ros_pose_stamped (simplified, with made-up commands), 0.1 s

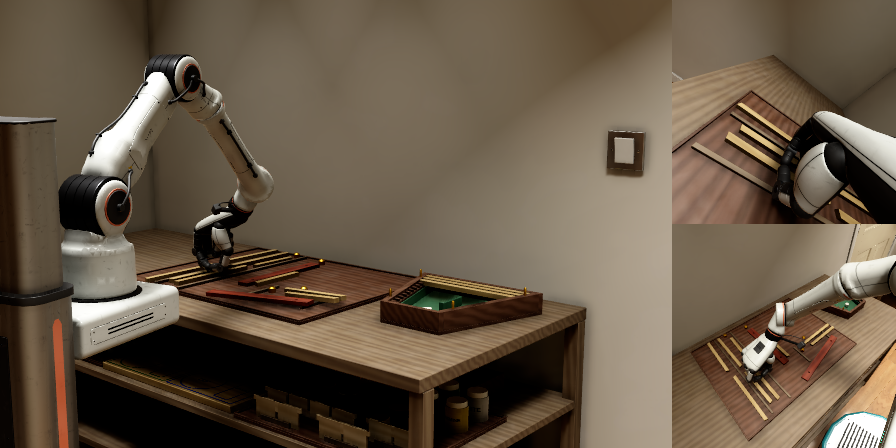R 653 153 842, 2 7 -100, 25 97 7, 0, tips 25 55 153, 27 76 155, 9 63 93, -14 58 83, -31 58 75. Base. Camera -1354 -1314 1414, 86 47 -18, 48 -88 0
pose: {position: {x: 0.6527, y: 0.1531, z: 0.8422}, orientation: {x: 0.124, y: 0.992, z: 0.037, w: 0.004}}
gripper: {position: 0.0000}
thumb: {thumb_x: 0.0250, thumb_y: 0.0554, thumb_z: 0.1529}
index: {index_x: 0.0269, index_y: 0.0759, index_z: 0.1550}
middle: {middle_x: 0.0091, middle_y: 0.0628, middle_z: 0.0927}
ring: {ring_x: -0.0138, ring_y: 0.0583, ring_z: 0.0834}
little: {little_x: -0.0307, little_y: 0.0583, little_z: 0.0750}
base: {forward: 0.0000, left: 0.0000, turn_left: 0.000}

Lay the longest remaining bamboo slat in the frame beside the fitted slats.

pose: {position: {x: 0.6533, y: 0.1434, z: 0.8633}, orientation: {x: 0.136, y: 0.990, z: 0.036, w: 0.004}}
thumb: {thumb_x: 0.0245, thumb_y: 0.0574, thumb_z: 0.1535}
index: {index_x: 0.0268, index_y: 0.0733, index_z: 0.1555}
middle: {middle_x: 0.0091, middle_y: 0.0625, middle_z: 0.0983}
ring: {ring_x: -0.0143, ring_y: 0.0583, ring_z: 0.0874}
little: {little_x: -0.0301, little_y: 0.0571, little_z: 0.0789}
